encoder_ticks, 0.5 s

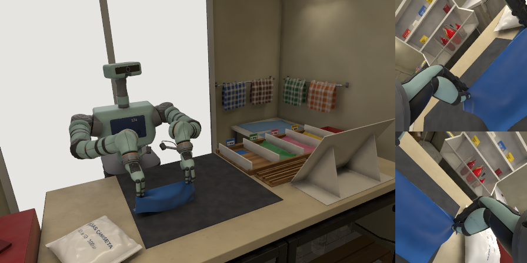R joints 84 23 -42 54 69 -95 69, 685 -86 98, 2 -1 -100, 100 -4 2, 0, tips 13 28 105, 18 38 104, 3 36 104. L joints 83 26 -43 56 72 -92 63, 683 97 97, 1 -1 -100, -100 5 -1, 0, tips 13 -27 104, 18 -37 104, 2 -37 105. Torso joints 303. Base. Camera 1530 -236 589, -87 39 -31, 43 90 -5
3004,2314,1565,2657,2830,970,2831,0,13,28,105,18,38,104,3,36,104,2989,2347,1564,2683,2867,1002,2762,0,13,-27,104,18,-37,104,2,-37,105,303,0,0,2048

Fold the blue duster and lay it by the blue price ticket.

3005,2313,1565,2655,2831,971,2829,1,15,49,97,16,27,99,4,32,101,2989,2348,1564,2683,2867,1002,2762,0,15,-47,97,15,-26,98,5,-32,102,303,0,0,2048
